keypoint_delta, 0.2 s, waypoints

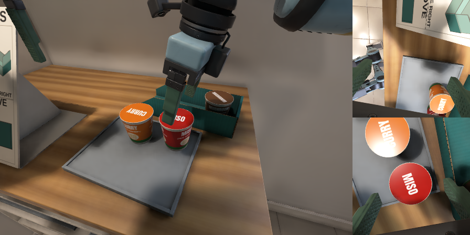R 9 158 249, -21 97 9, 42 0 91, 91. L -260 77 216, 0 100 0, 42 0 91, 110. Base. Head 3 38. Camera 1160, 0 62 79, 100 0 0

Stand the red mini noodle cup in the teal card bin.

R497518501500500500500500500 L500500500 B500500500
